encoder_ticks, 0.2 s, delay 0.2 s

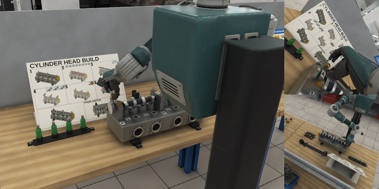R joints 91 12 -120 114 -153 88 -74, 504 53 188, 31 -20 -93, 95 18 27, 33, tips 15 23 124, 24 71 126, 6 71 126, -10 42 64, -21 39 59. Torso joints 850. Base. Camera -426 442 640, 79 -45 -42, -48 -88 3
3088,2182,680,3345,312,3045,1202,33,15,23,124,24,71,126,6,71,126,-10,42,64,-21,39,59,850,0,0,2048

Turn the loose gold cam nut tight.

3136,2293,666,3372,315,2777,1076,33,15,24,124,23,70,125,6,71,126,-10,41,65,-21,39,58,850,0,0,2048
